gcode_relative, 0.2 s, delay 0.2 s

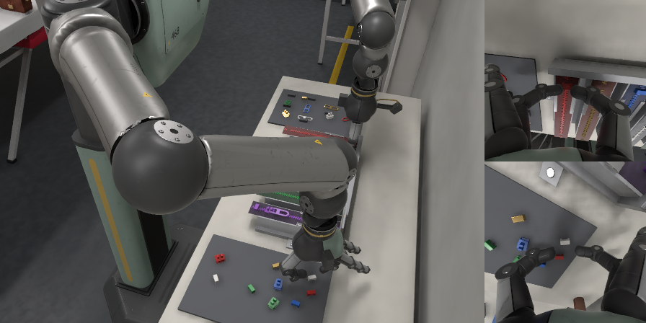R 496 -270 29, 4 2 -100, 84 53 4, 26, tips 0 -23 129, 23 103 129, 0 21 131, -23 101 131. L 515 148 62, -1 9 -100, 0 -100 -9, 10, tips 0 17 129, 23 -96 135, 0 -11 131, -23 -91 138. Base. Camera 511 -760 761, -23 70 -67, 95 31 0

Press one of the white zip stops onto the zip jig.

T2 G91 G1 X0.0 Y0.0 Z0.0 A0.0 B0.0 C0.0 S0.0
